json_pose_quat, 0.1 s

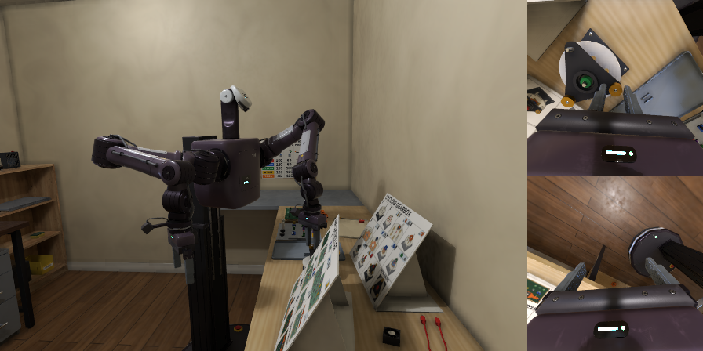R 161 -466 145, 0 0 -100, -84 55 0, 110. L 405 -24 101, 1 0 -100, -86 51 0, 31. Base. Camera 753 -1120 545, -44 88 -15, 90 44 -3
{"right": {"position": [0.161, -0.466, 0.145], "rotation": [0.001, -0.475, 0.880, 0.001], "gripper": 0.110}, "left": {"position": [0.405, -0.024, 0.101], "rotation": [0.003, -0.495, 0.869, 0.000], "gripper": 0.031}, "base": [0.000, 0.000, 0.000]}

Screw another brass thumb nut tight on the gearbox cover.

{"right": {"position": [0.162, -0.466, 0.145]}, "left": {"position": [0.406, -0.024, 0.100], "rotation": [0.000, -0.694, 0.720, -0.002]}}
